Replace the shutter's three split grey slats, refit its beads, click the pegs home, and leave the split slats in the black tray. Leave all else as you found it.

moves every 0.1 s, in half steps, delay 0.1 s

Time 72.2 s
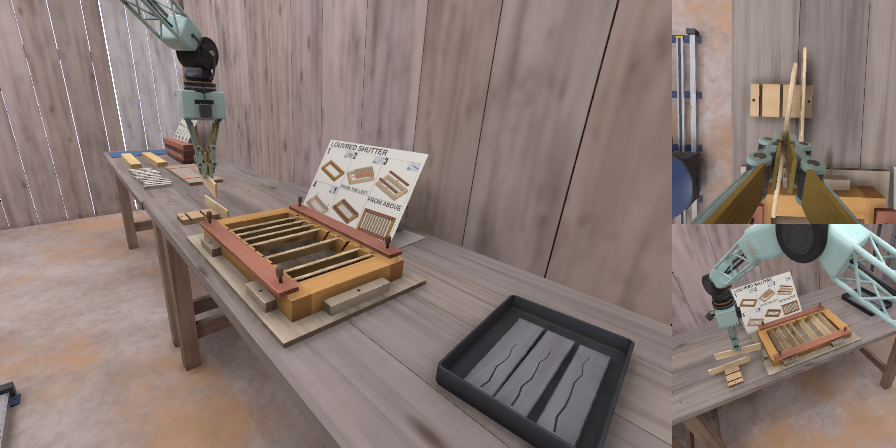C520 R400552516493600503589505546006e368412416

R575502433499538518500
R575500433500536516500
R574500435501536517500
R574498435501536517500
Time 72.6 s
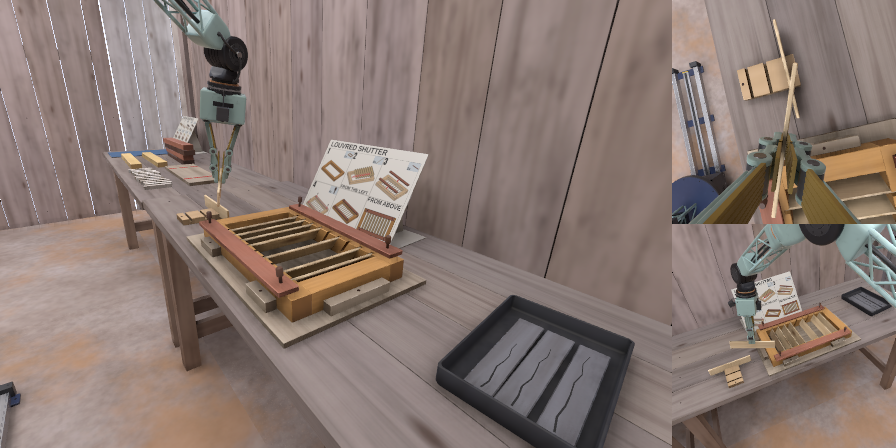C520 R415553502482598507596516521006e382409407

R574500435501536517500
R572500434501536517500
R572500434501536517500
R575500433500536516500
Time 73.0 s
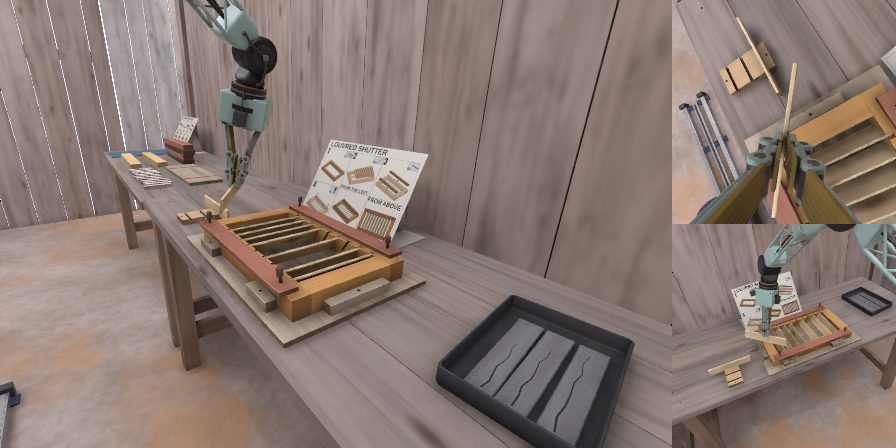C520 R431553489473595515596528495006e396407395

R574498435500536516500
R572498434500534516500
R572500434501534517500
R574500435501536517500
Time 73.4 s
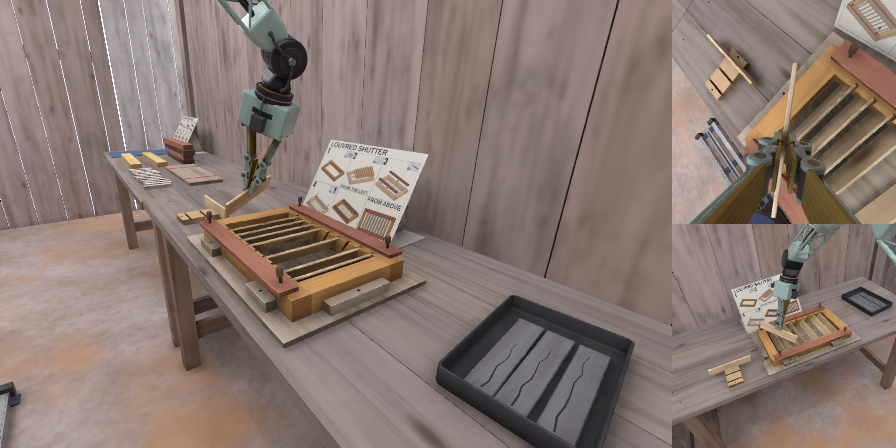C520 R446552474467591524587539471006e409406384

R574500435502536515500
R574500435501536514500
R574500435501536514500
R574502435502536515500
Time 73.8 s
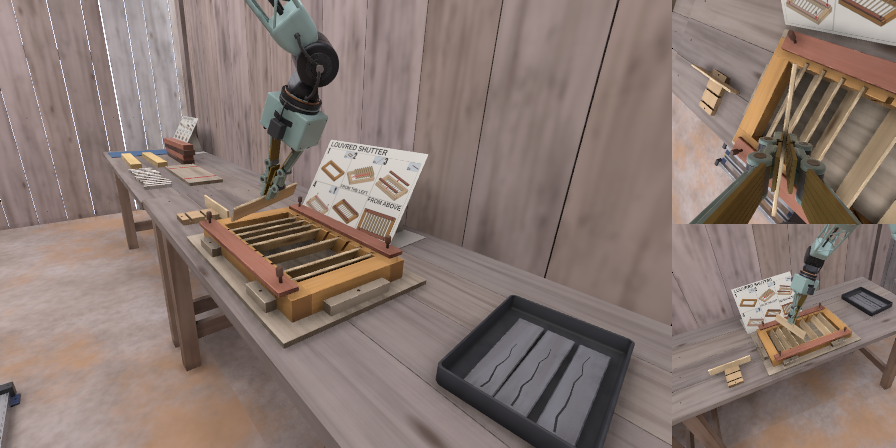C520 R461552461464587535571549450006e420407372

R574506435502534515500
R569528439502528513500
R558550449499520509500
R536558468500512504500
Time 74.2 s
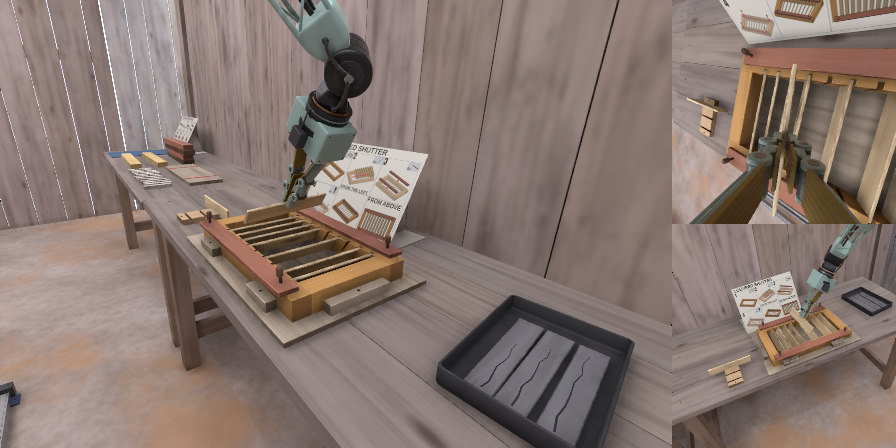C520 R476556447464582544553557437006e431412361

R516550484
R505540496
R500532500
R498518499
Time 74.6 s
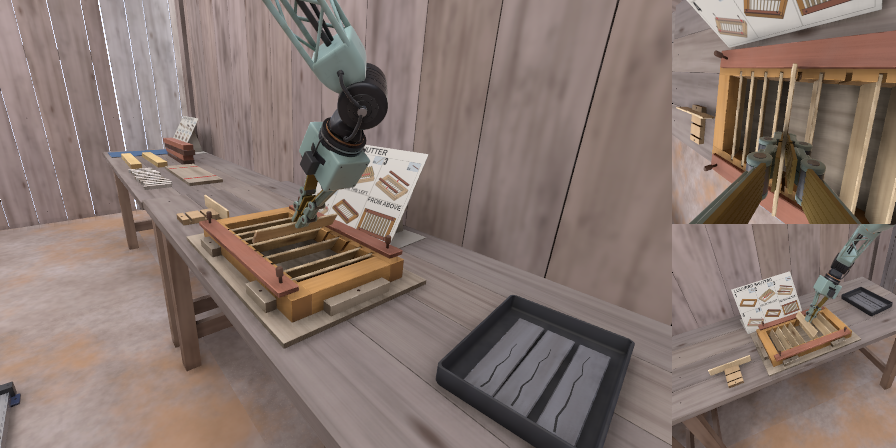C520 R480566444464582545550558435006e435418361

hold
hold
R500500500
hold
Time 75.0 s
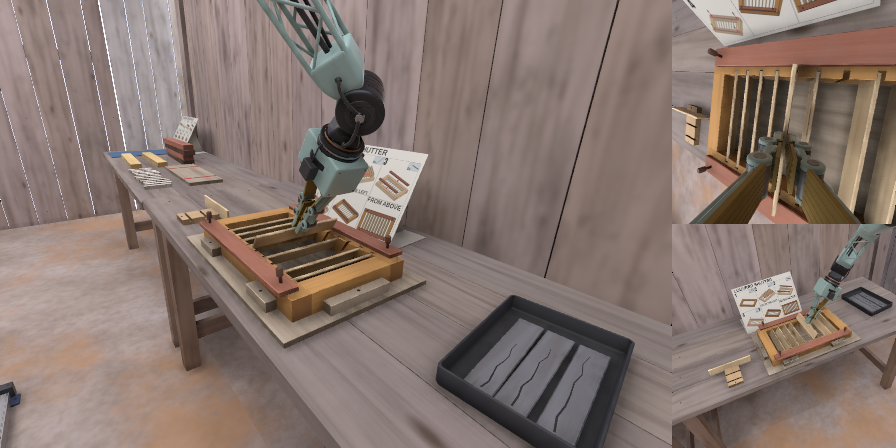C520 R480567444465582545550557435006e435417361

hold
R500502500
R499506502
R499510502
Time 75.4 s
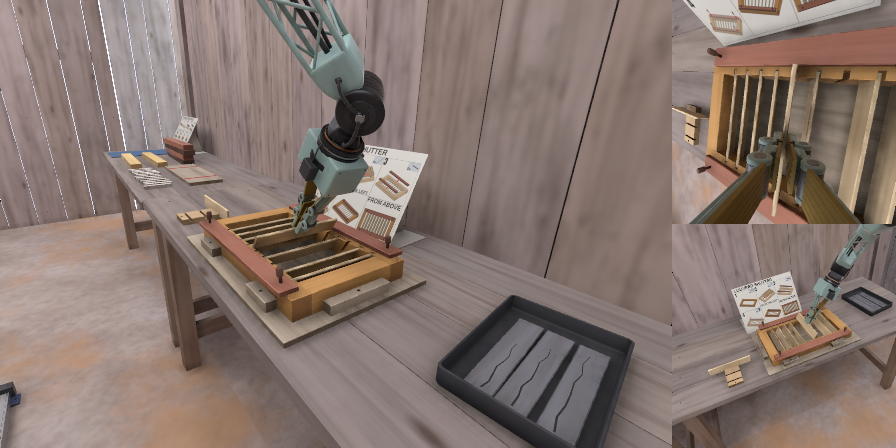C520 R480568444465582545550557435006e435418362

R499512502
R500512500
R500510500
R497512501
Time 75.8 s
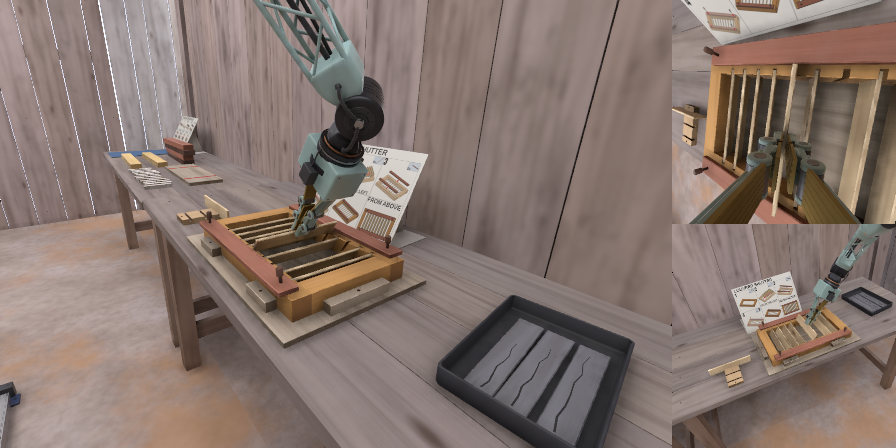C520 R479570444465582545550557435006e436420362

R496512502
R495510504500502500500
R495508504
R495510504
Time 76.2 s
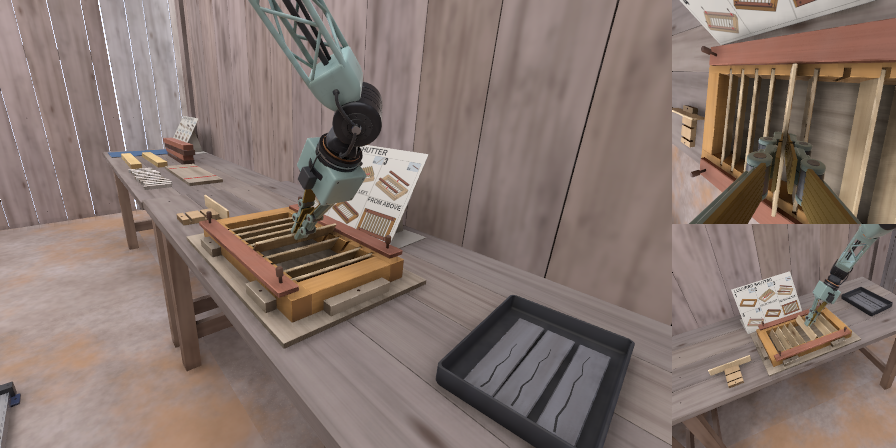C520 R479572445465582546550557435006e436420363

hold
hold
hold
R494510506
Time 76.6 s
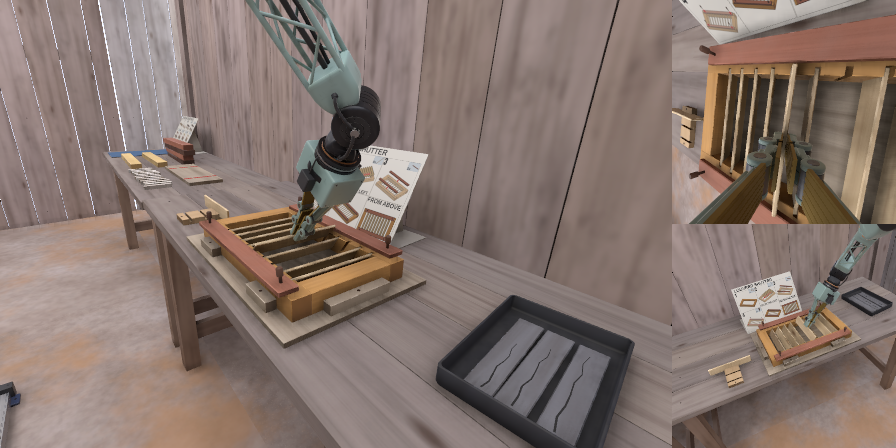C520 R478573446465582546550558435006e436421363

R490522513
R485530517
R486530515
R490524513500500500500
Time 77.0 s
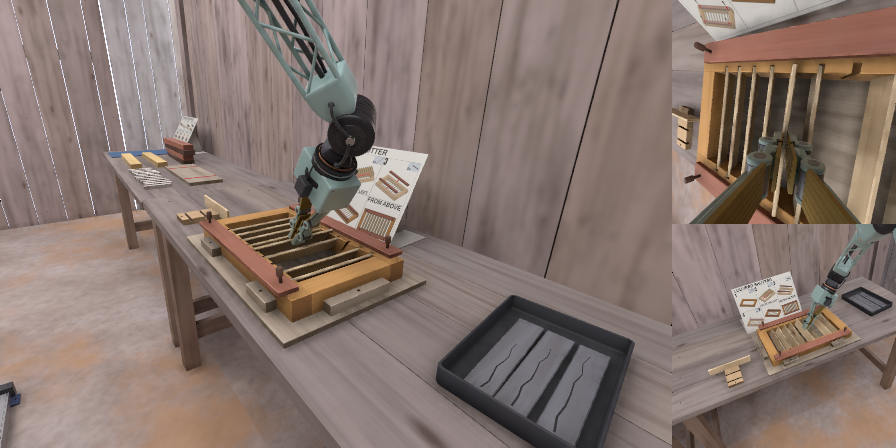C520 R476578449465582546550557435006e436424366

R492518509500500500510
R495510504500500500507
hold
hold
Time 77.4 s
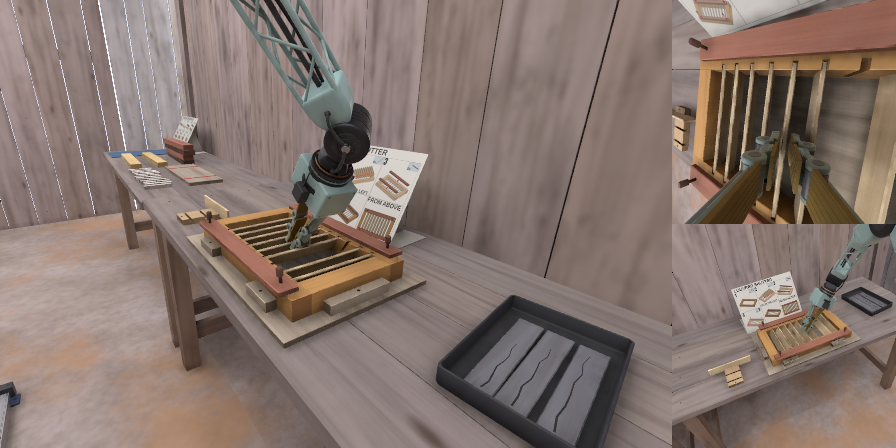C520 R475581450465582546550557435014e436426367

hold
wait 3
R507486492
R511470486
R513446482
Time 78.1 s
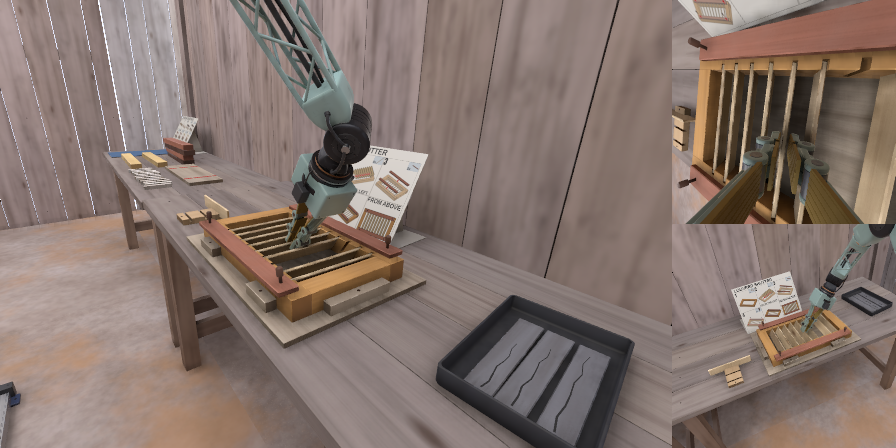C520 R476579449465582546550558435013e436424366

R508430491
R487418513498494499500
R463420539498488496511
R445446561496478491500
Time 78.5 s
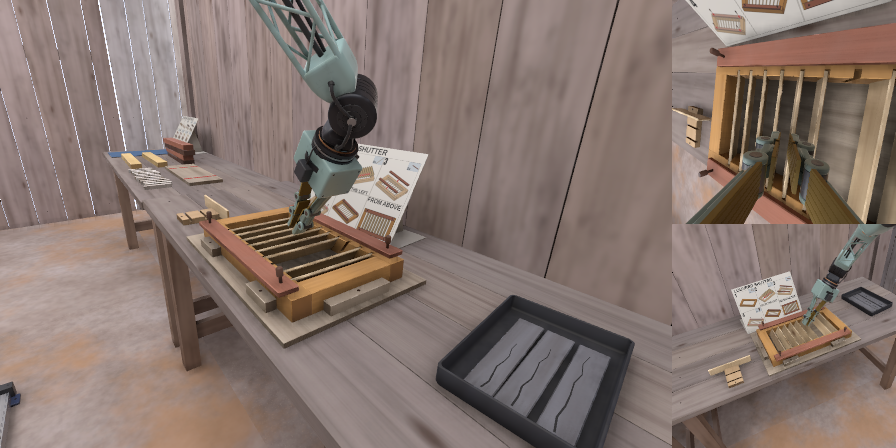C520 R474562450465582545553557437013e430413365

R438474568498470487500
R436496572497464486500
R435500571498464485500
R435498571499464486500
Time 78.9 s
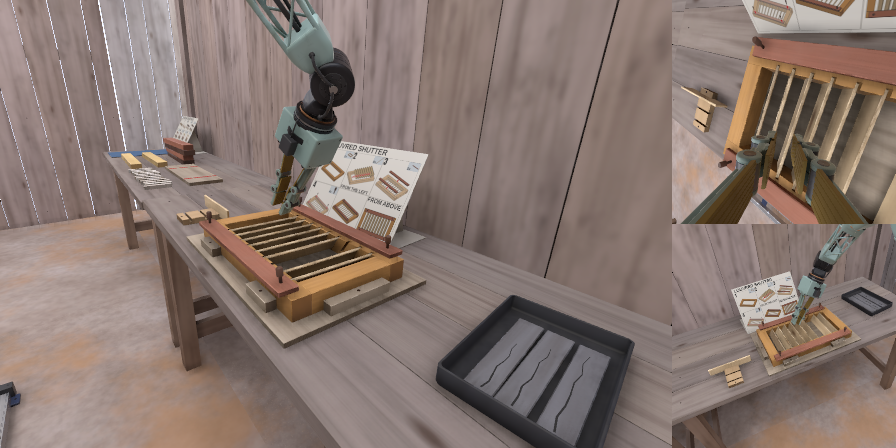C520 R463559463464586535570550448024e420412377

R436500569499466486500
R438502568498466485500
R437500567498466485500
R438500568500464484500
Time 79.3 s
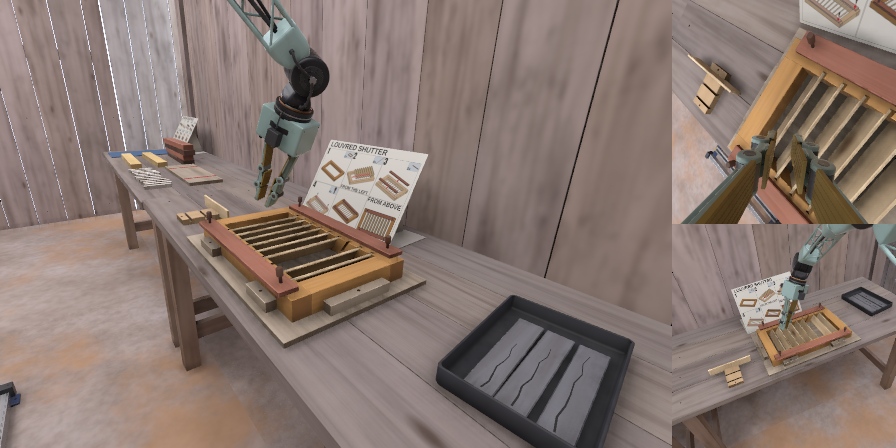C520 R449559478466591525586541468024e409413390

R438500568500464484500
R437500570499466483500
R437500570498466485500
R437500567499466486500
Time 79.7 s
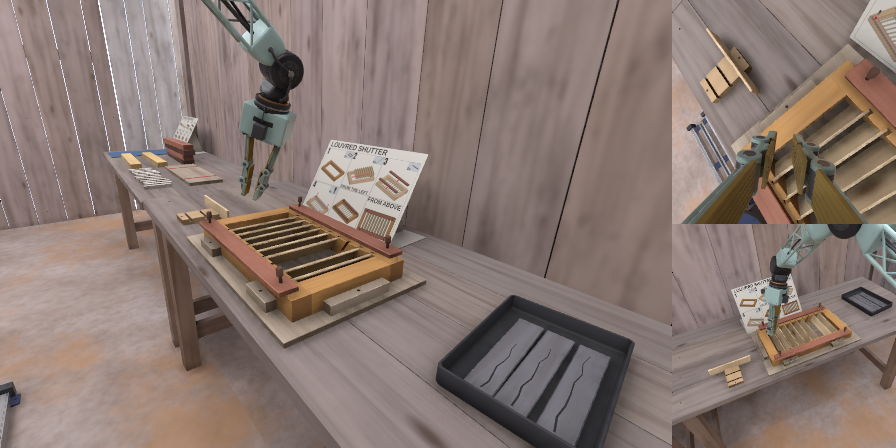C520 R436559492472595515595530491024e398416402

R438502568500466484500
R437500570500466484500
R437500570499466483500
R436500569499466483500
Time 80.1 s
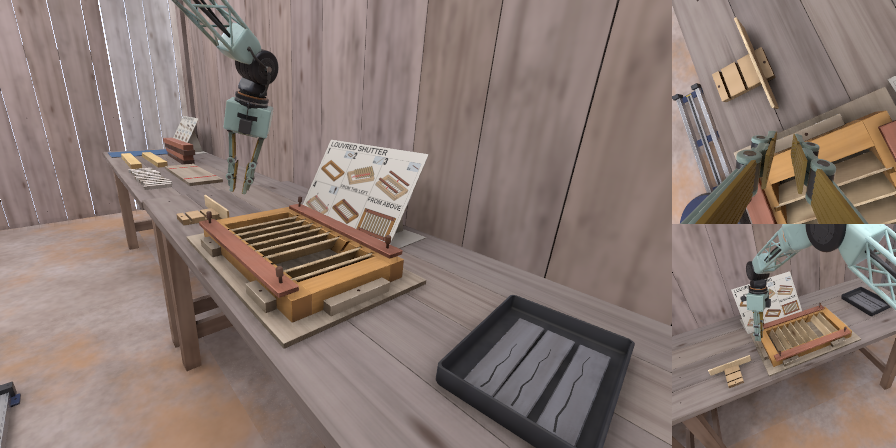C520 R423559507479597508597520516024e385421413

R436502569500466484500
R438502568500466484500
R438500568500466484500
R436502572500466484500
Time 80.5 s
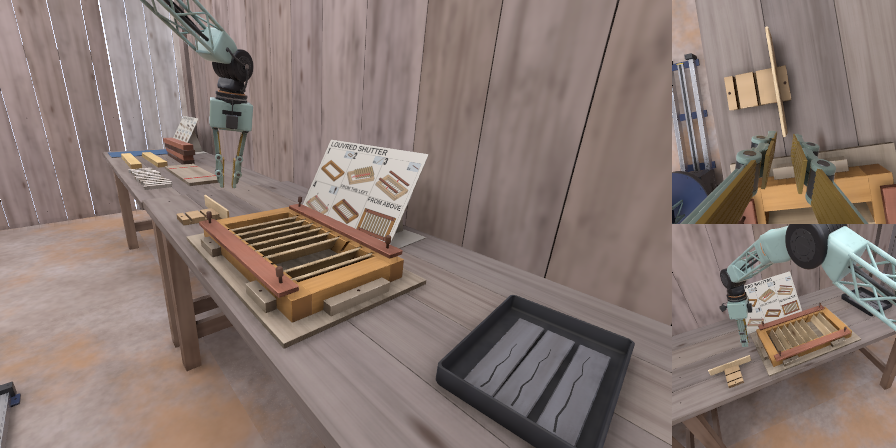C520 R410559521489599502591509540024e373427423

R437514570500466484500
R443538564499474486500
R451558555501484491500
R469560537502492497500
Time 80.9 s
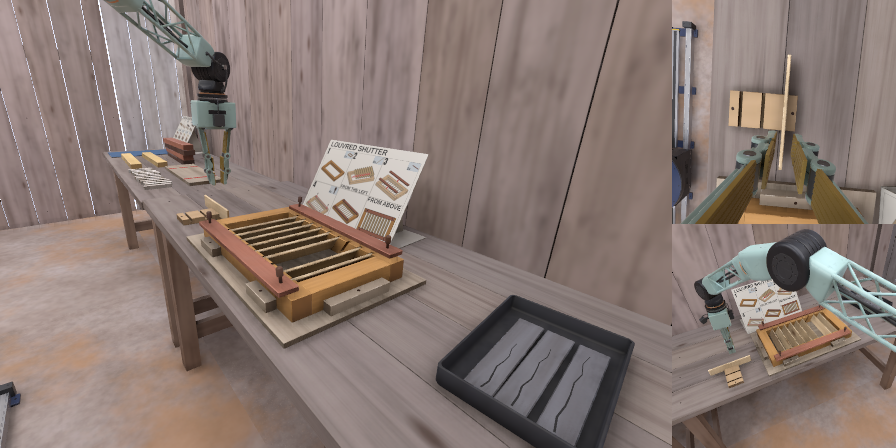C520 R397563535499600499581501559024e361440433

R484544519
R493520508
hold
hold
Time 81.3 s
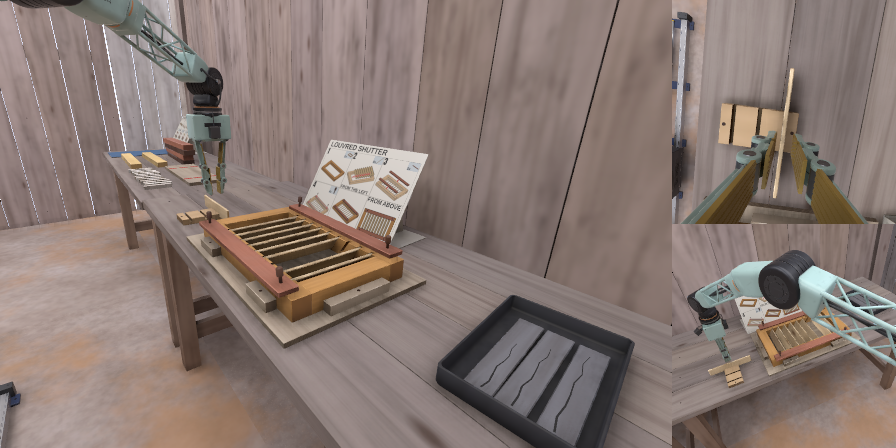C520 R394571539500600499579501561024e360444435

hold
R501512498
R499524497
R498536499
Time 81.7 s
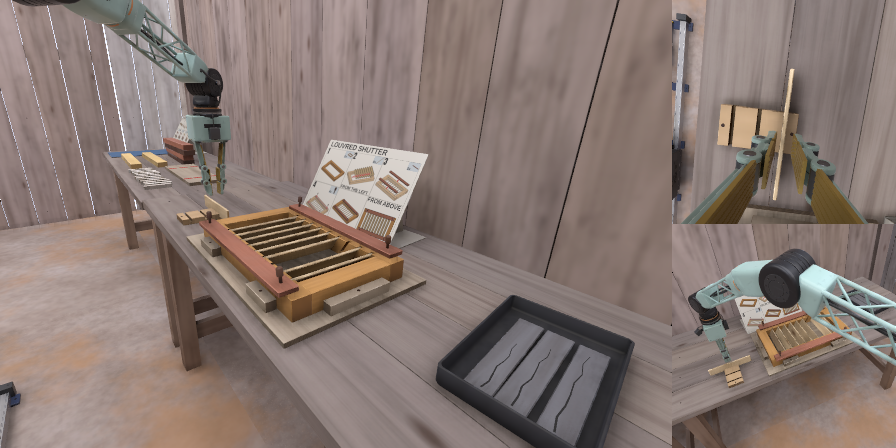C520 R394573539500600500580500561024e360444435

R498538499500498500500
R498536499
R500526500
R500512500
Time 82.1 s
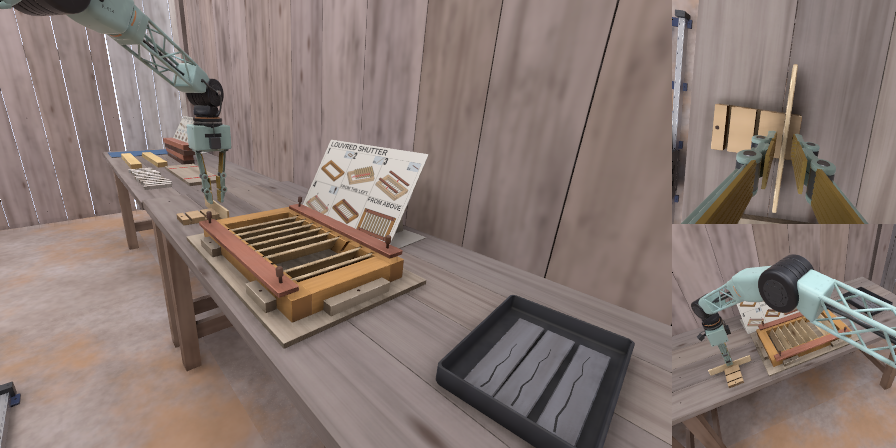C520 R394580539500600500579501561024e361448436

R500504500
hold
R500500500500500500476
hold
hold
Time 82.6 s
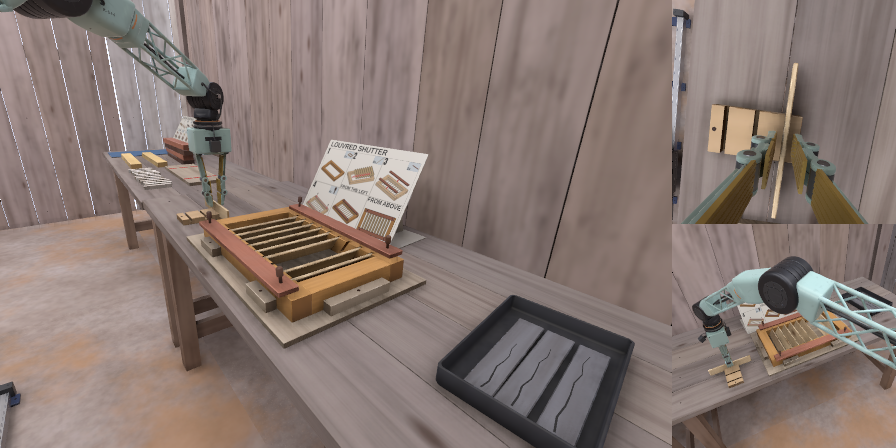C520 R394581539500600500579500561024e361449436

hold
hold
hold
hold
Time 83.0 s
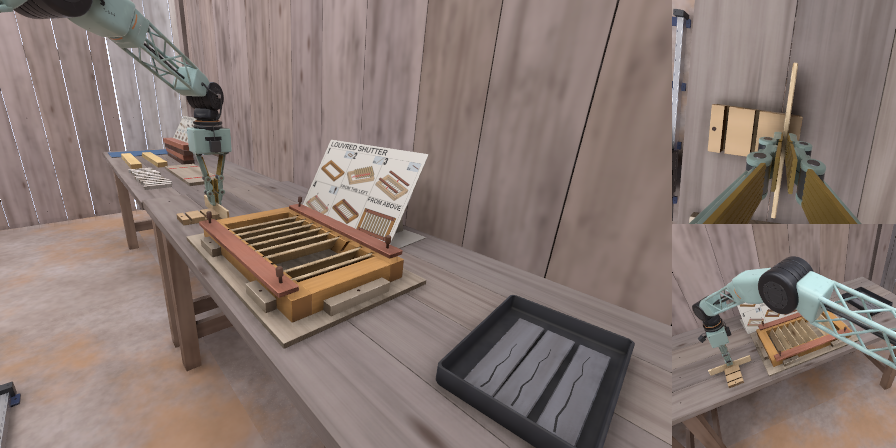C520 R394581539500600500579500561006e361449436

hold
R500484500
R500464500
R502438497
R508426491
R519412479
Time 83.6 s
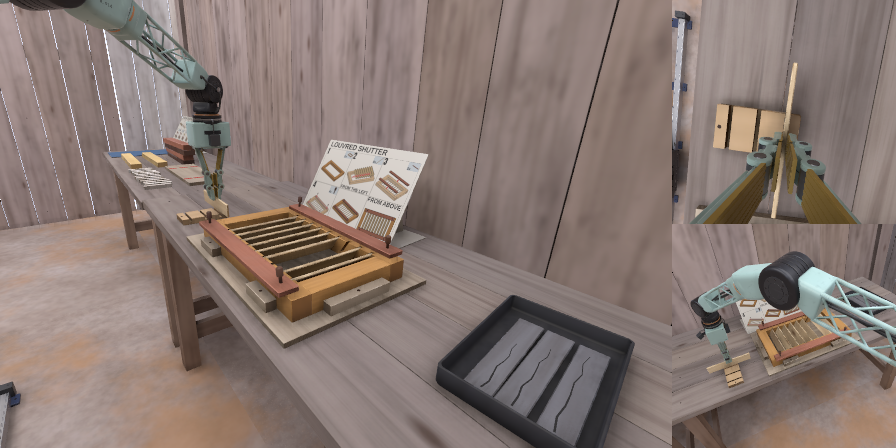C520 R394572538500600501579500561006e360441434

R532404466499504502500
R549418445499512506500
R563444430498522511500
R573474420500530516500
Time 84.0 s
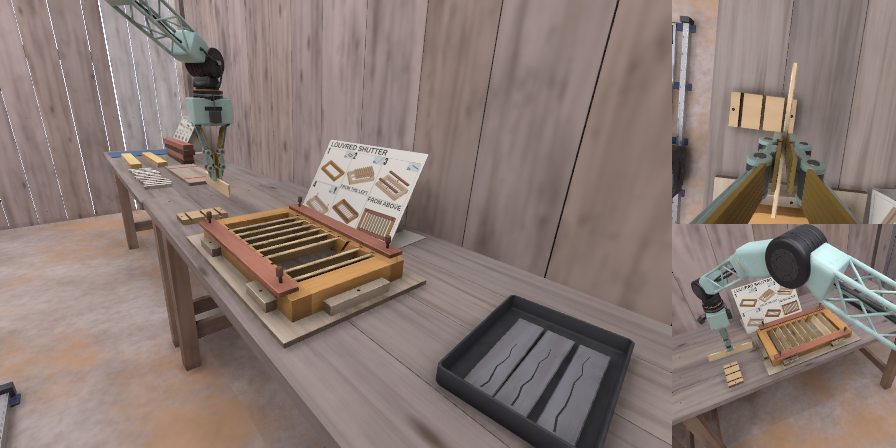C520 R402555530499600502582500557006e366424424

R576490415499534518500
R577498413499536518500
R577502413499536518500
R580500413500538519500
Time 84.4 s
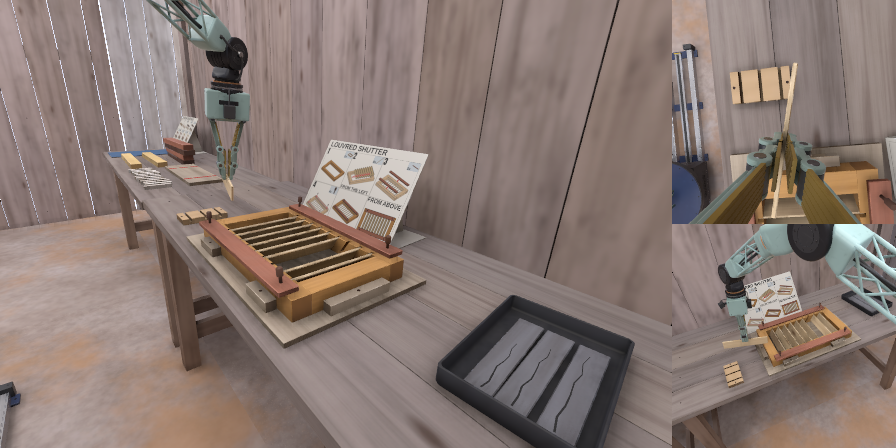C520 R417553512488599504593510535006e380416413

R580500413500538519500
R578500412500536519500
R577500413500536516500
R577500413500536516500
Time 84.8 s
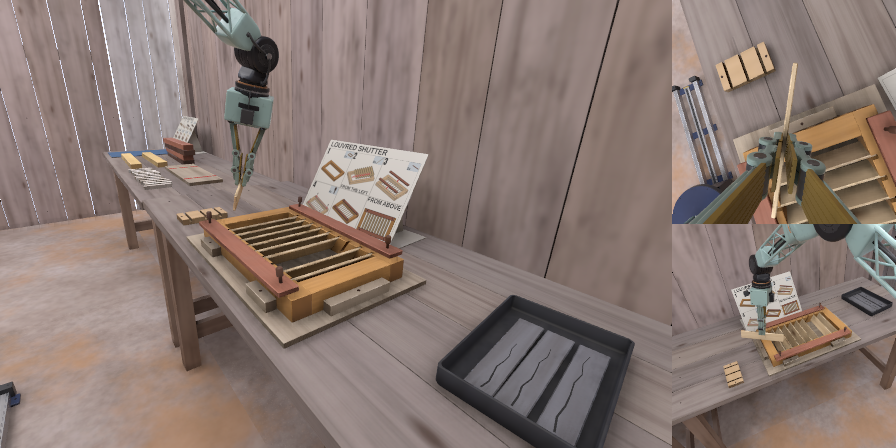C520 R434553494477597511597522508006e395411399

R576500415500536516500
R576498415501536517500
R576500415501536517500
R577500413501534517500
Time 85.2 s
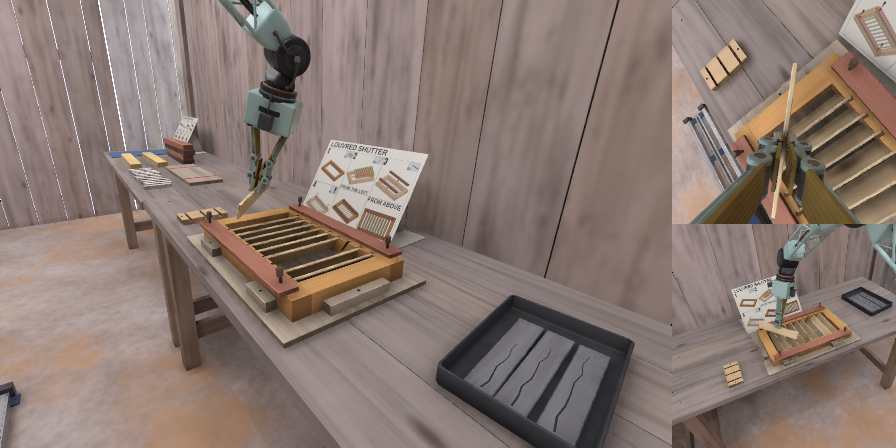C520 R450553476470593520593534483006e409408386

R577500413500534516500
R578500416500536516500
R576500415500536516500
R577502413501536517500
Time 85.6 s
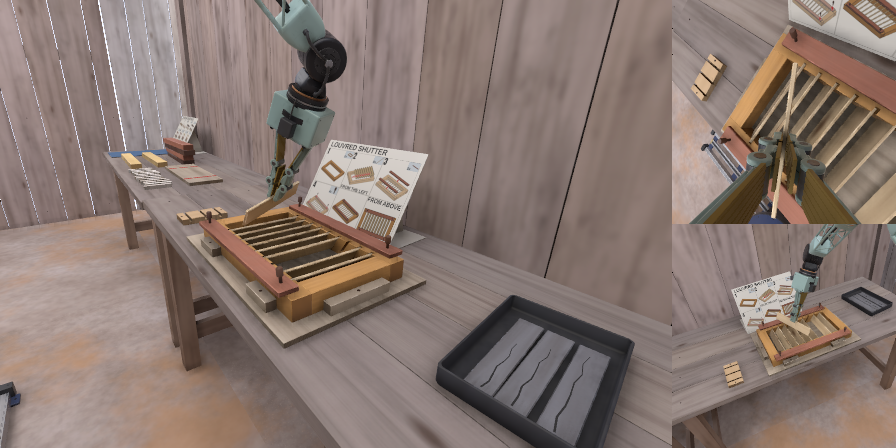C520 R466552457465589529580544460006e421408371

R577500413501536517500
R576500415502536515500
R575506417501534514500
R568526424500528512500
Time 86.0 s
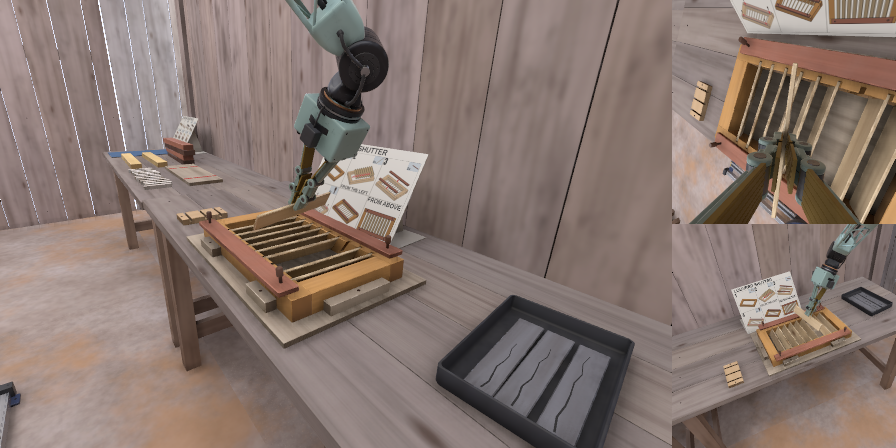C520 R482553439464584540561554442006e433410356

R557548439499520509500
R534556462500510504500
R515550483500504500500
R505542496
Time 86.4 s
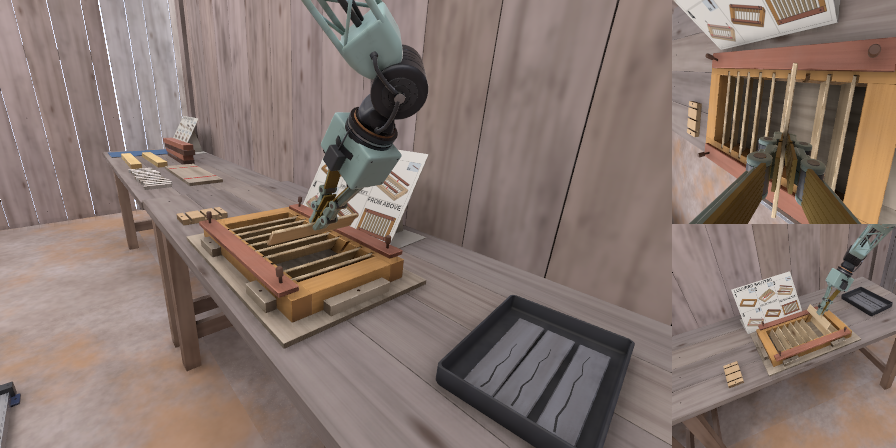C520 R492562428463581545549558436006e441418350

R501532498
R500518500
hold
hold
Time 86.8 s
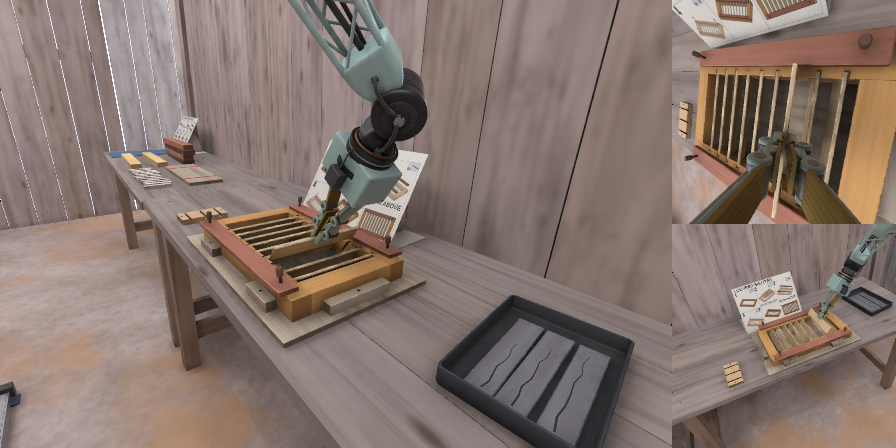C520 R492568428465582545550557435006e442420351

hold
R500502500
R500508500
R499510502
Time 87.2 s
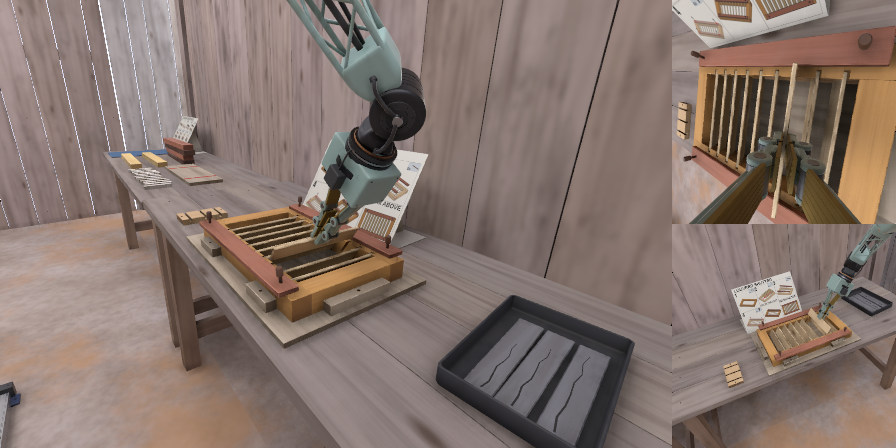C520 R492568428465582545550557435006e442421351

R499512502
R500512500
R500512500
R499510502
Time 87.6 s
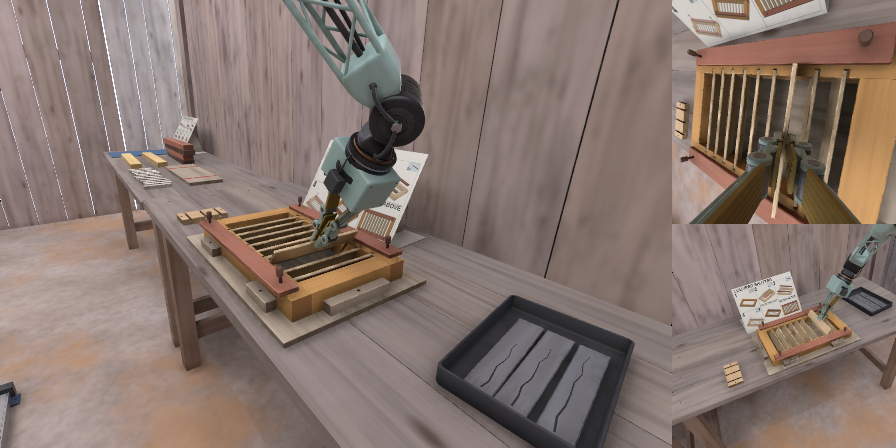C520 R492570428465582545550557435006e443422351

R498510503
R495512504
R495510504
R495508504
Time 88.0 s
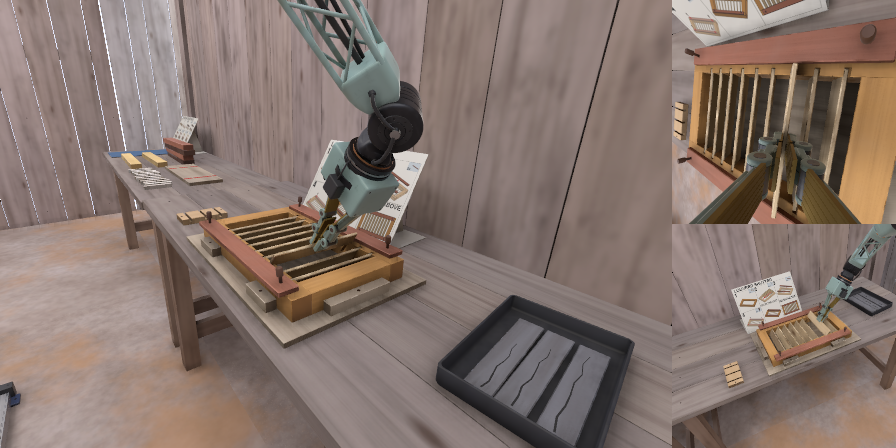C520 R491573429465582546550558435006e443423352

R498504503500500500500
hold
hold
R495510504
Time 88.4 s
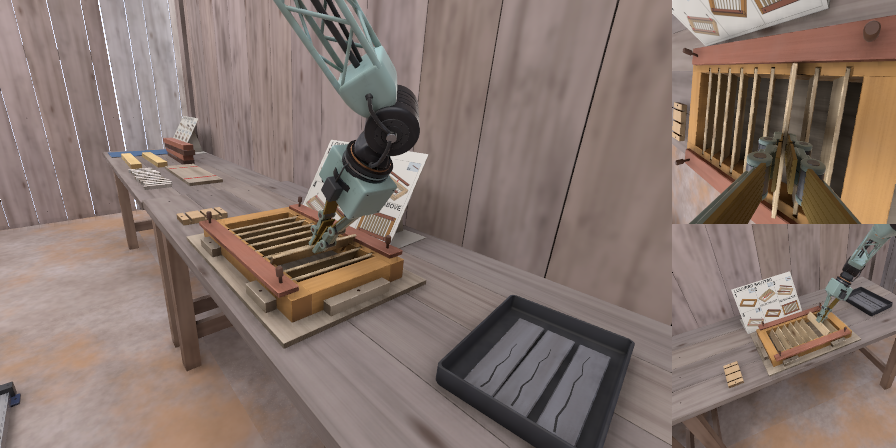C520 R491573429465582546550558435006e443424352

R491520511
R487530518
R485530517
R487526513
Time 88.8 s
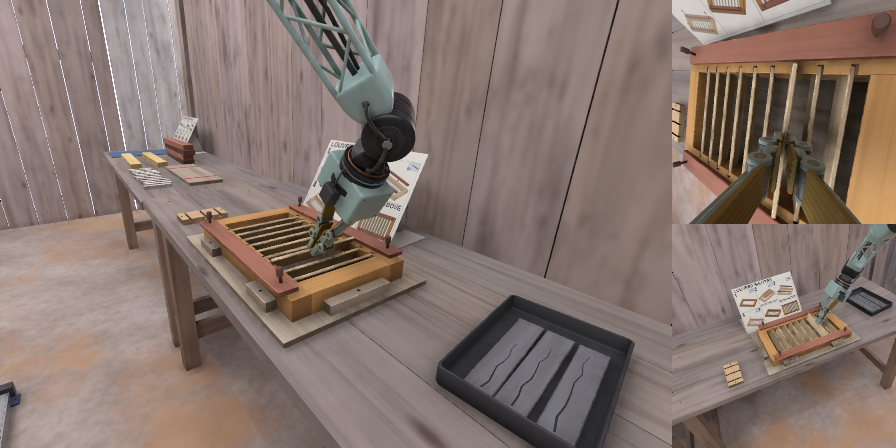C520 R489577432465582546550558435006e443426355

R493518508500500500510
R498508503500500500507
hold
hold
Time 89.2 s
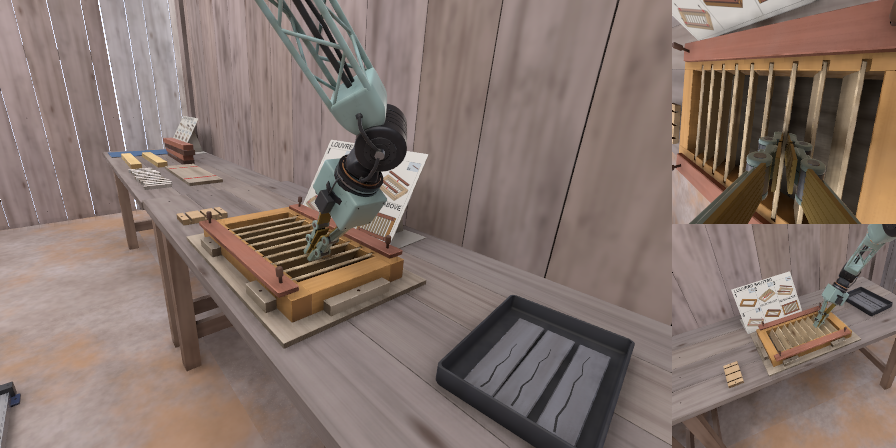C520 R488581433465582545550557435013e444428356

hold
hold
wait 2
R505486491
R512468484
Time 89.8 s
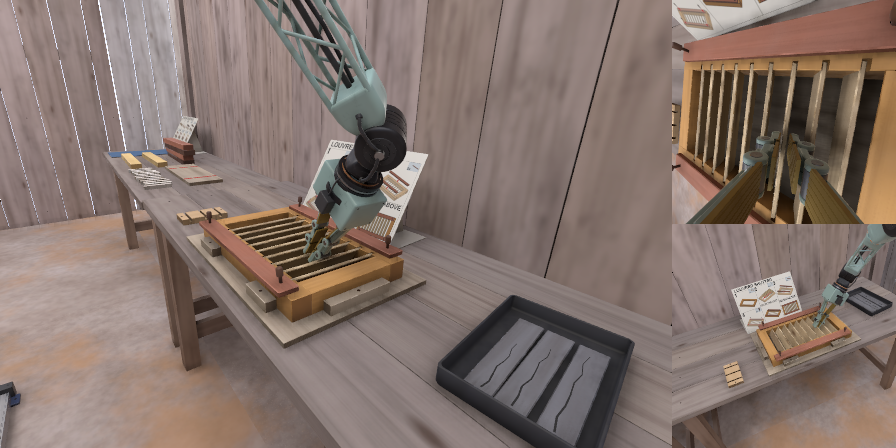C520 R488581433465582545550557435013e443427356

R518442485
R521428496
R516422516499494497500
R510430534499486495540
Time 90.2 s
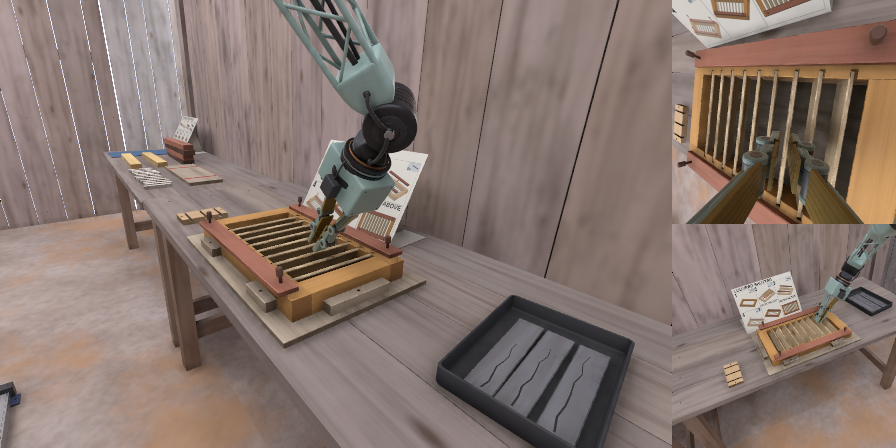C520 R492566432466582545551557436013e441420353

R507458544498476492540
R507482539498468487540
R506496536498464485540
R505500535498464485537
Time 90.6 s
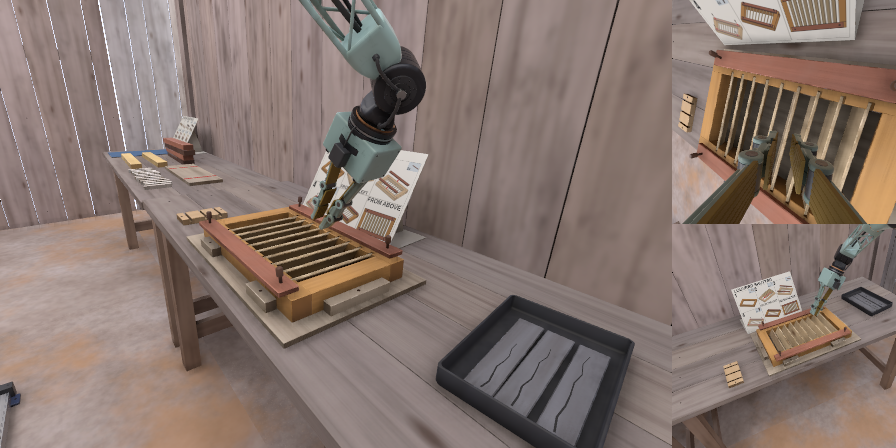C520 R493560439464585538566552445035e438422360

R506504534498464485500
R506504534500464484500
R506500534499464483500
R506502534499466483500
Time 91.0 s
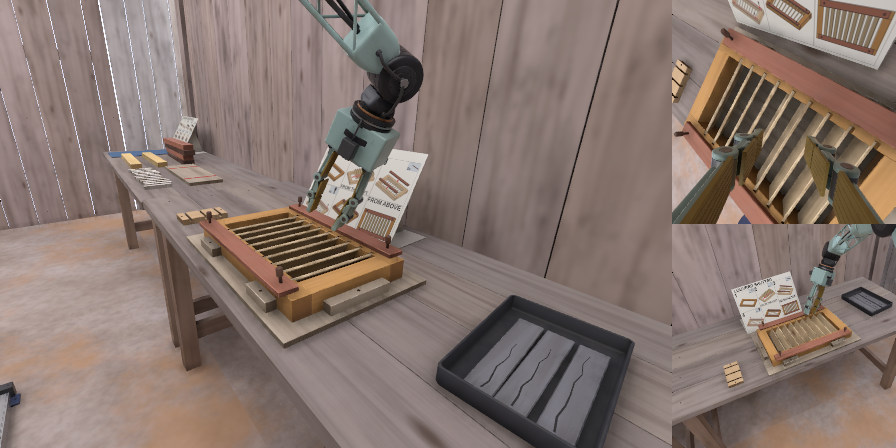C520 R495560446465590527583543465064e436428368

R506502534499466483500
R507500532499464483500
R507502535499464483500
R506502534499466483500
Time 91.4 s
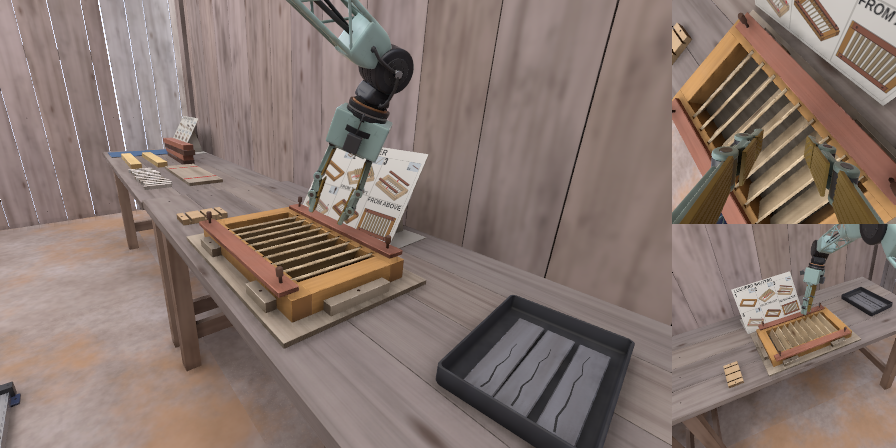C520 R496560453470594517594532488064e434433376

R506500534499466483500
R507500535497464482500
R507502535497464482500
R506502534499466483500
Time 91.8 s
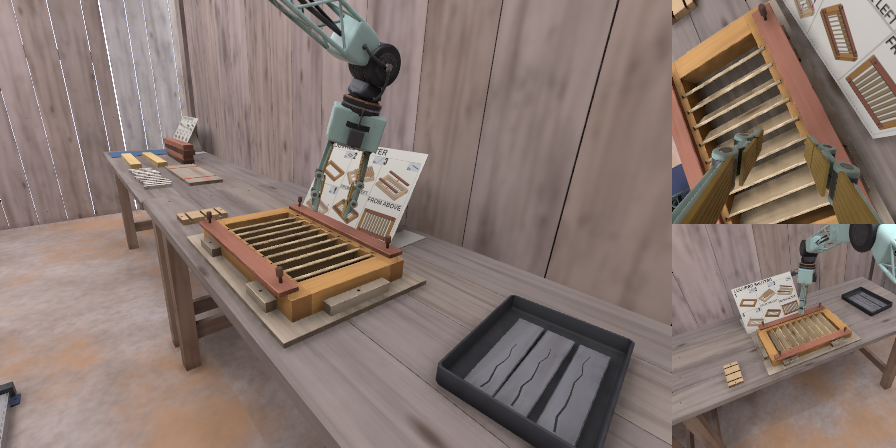C520 R498560460478597509597521513064e430437384

R507500532499466483500
R507500532499464483500
R506500534498464480500
R506500534498466480500
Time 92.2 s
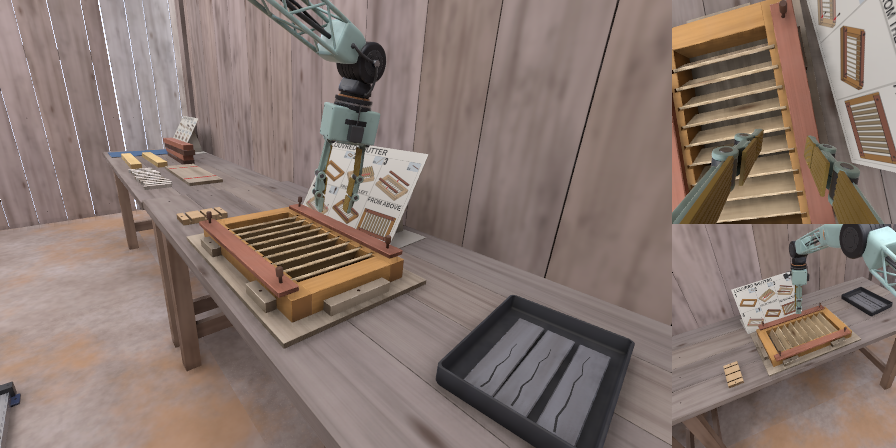C520 R499560467487599503592511538064e426439390

R507504535499468483500
R507512535499470486500
R506522529500478488500
R504526521500488493500
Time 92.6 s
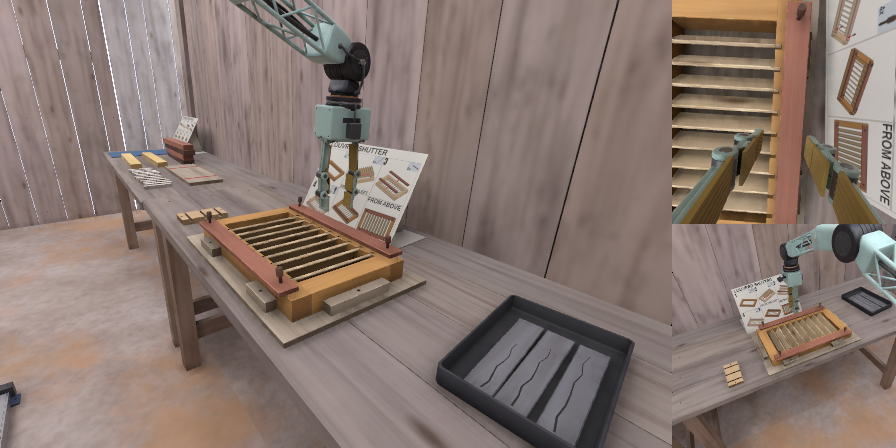C520 R501561474497600500581502559064e422442396

R503520511
hold
hold
hold
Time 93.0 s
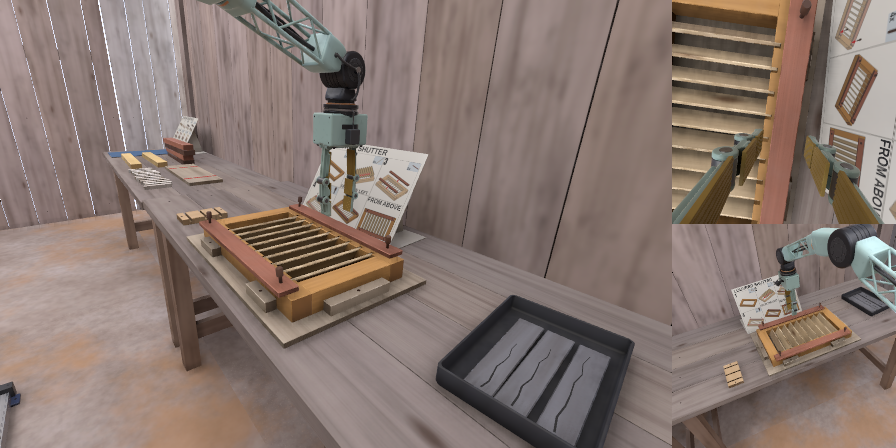C520 R501564476500600500579501561064e422443397

R500512500
R500522500
R497540501
R497546501
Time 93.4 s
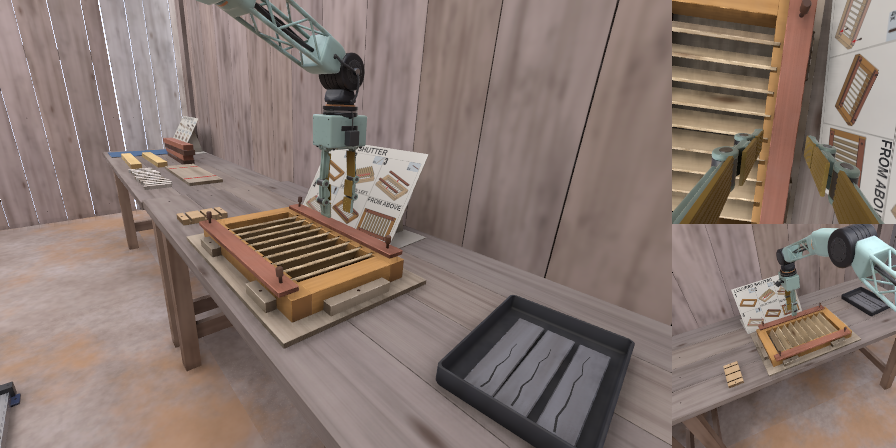C520 R501568476499600500579500561064e422445397

R500542500
R500530500
R500514500501500498500
hold
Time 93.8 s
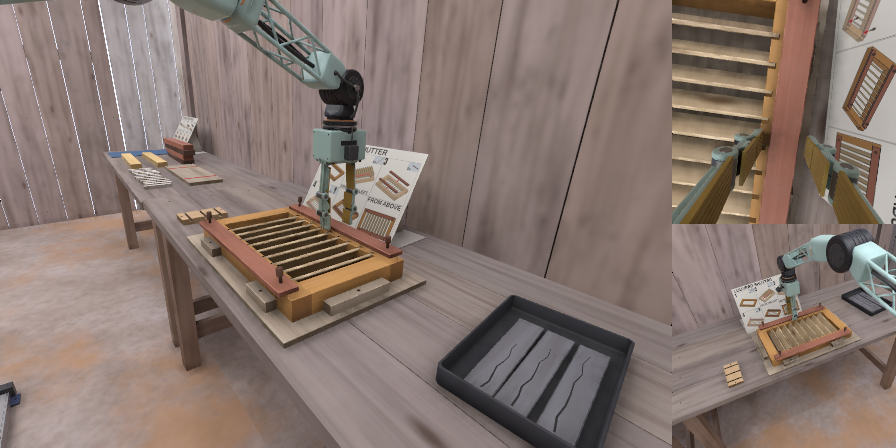C520 R501575476499600500579501561064e423449398

hold
R500498500500500500460
R500500500500500500460
R500500500500500500460
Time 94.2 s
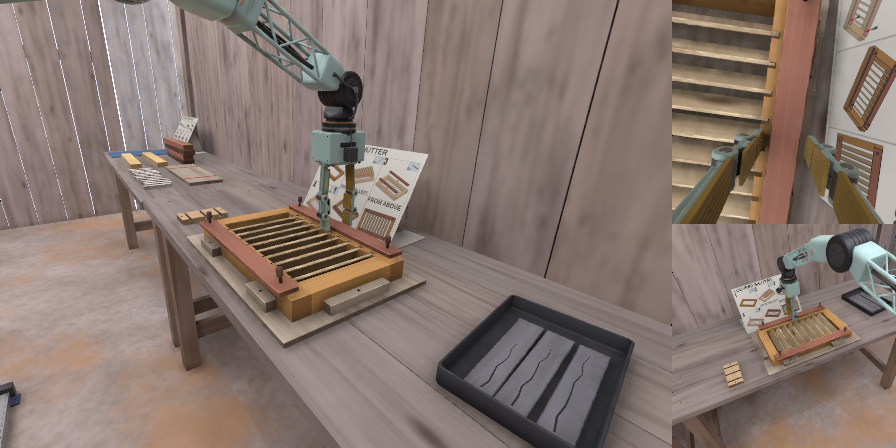C520 R501576476500600500579500561063e423448398

R500500500500500500460
R500500500500500500460
R500500500500500500490
R500500500500500500490
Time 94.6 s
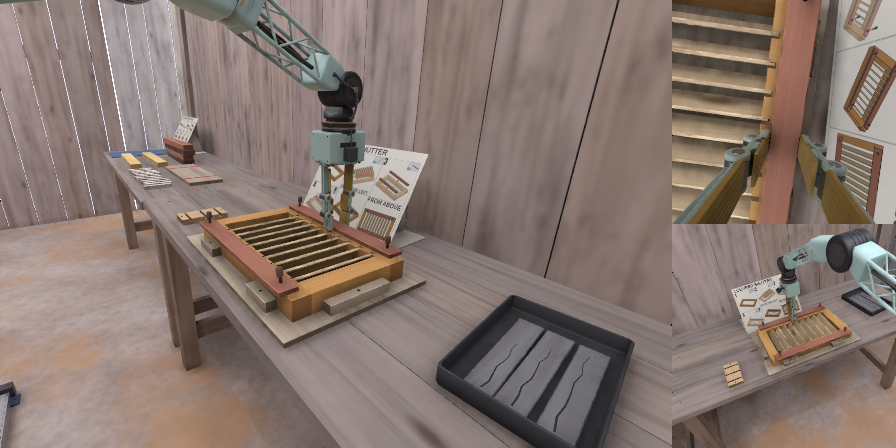C520 R501576476500600500579500561043e423448398

R500500500500500500490
hold
hold
hold
